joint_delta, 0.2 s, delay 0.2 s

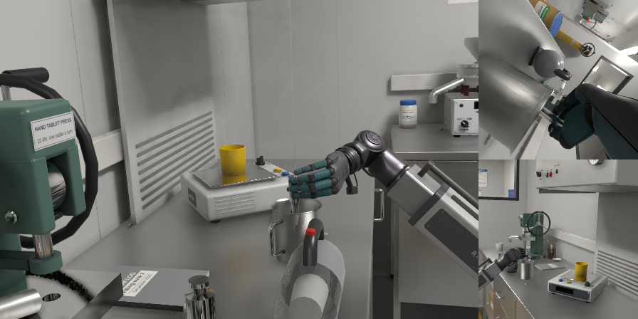R joints 63 128 58 75 -86 -136, 460 -353 1008, 91 -39 -17, 39 92 -3, 12, tips 15 34 122, 21 62 122, 4 61 123, -13 61 120, -27 59 108. Torso joints 226. Camera 1062 494 1315, -48 -85 -22, -86 50 -6

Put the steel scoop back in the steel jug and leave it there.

R545459507615502520488t503521491i499490497m500493498r501493498l500500500
